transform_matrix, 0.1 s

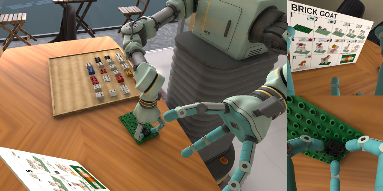R 470 119 756, 2 0 -100, -7 100 -1, 42, tips 0 -29 133, 25 14 132, -25 15 133. L 539 399 1049, 92 -2 -39, 30 -57 76, 142, tips 0 82 147, 71 -41 147, -71 -41 147. Base. Camera 718 524 1345, -38 -66 -65, -88 47 4
right matrix: -0.997 -0.070 0.018 0.470 -0.070 0.998 -0.005 0.119 -0.018 -0.006 -1.000 0.756; gripper: 0.042; thumb: 0.000 -0.029 0.133; index: 0.025 0.014 0.132; middle: -0.025 0.015 0.133
left matrix: 0.238 0.305 0.922 0.539 0.820 -0.572 -0.023 0.399 0.520 0.762 -0.386 1.049; gripper: 0.142; thumb: 0.000 0.082 0.147; index: 0.071 -0.041 0.147; middle: -0.071 -0.041 0.147
base: 0.000 0.000 0.000

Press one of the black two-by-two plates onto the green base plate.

right matrix: -0.998 -0.070 0.001 0.471 -0.070 0.998 0.004 0.117 -0.001 0.004 -1.000 0.767; index: 0.024 0.014 0.132
left matrix: 0.238 0.305 0.922 0.539 0.820 -0.572 -0.022 0.399 0.520 0.762 -0.386 1.049
